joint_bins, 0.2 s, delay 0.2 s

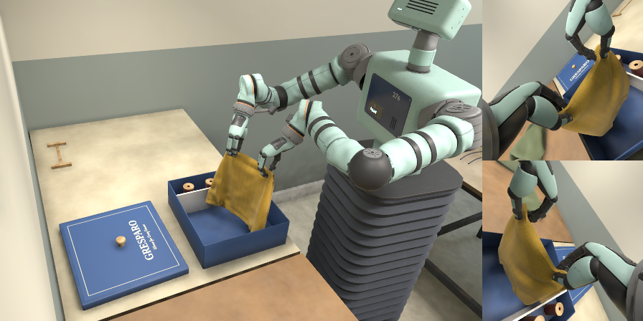R joints 45 32 -26 104 82 -99 35, 502 -93 252, 2 2 -100, 70 71 3, 2, tips 14 34 103, 16 48 105, 4 48 105. L joints 80 33 -75 114 86 -121 144, 442 20 250, 3 1 -100, -99 -16 -3, 4, tips 13 -33 103, 17 -49 105, 3 -49 105. Torso joints 339. Base. Camera 876 903 923, -31 -78 -55, -95 31 8

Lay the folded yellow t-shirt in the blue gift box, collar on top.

124 130 127 137 124 125 142 0 128 128 128 128 128 128 128 128 128 125 130 129 131 125 133 118 1 128 128 128 128 128 128 128 128 128 128 128 128 128
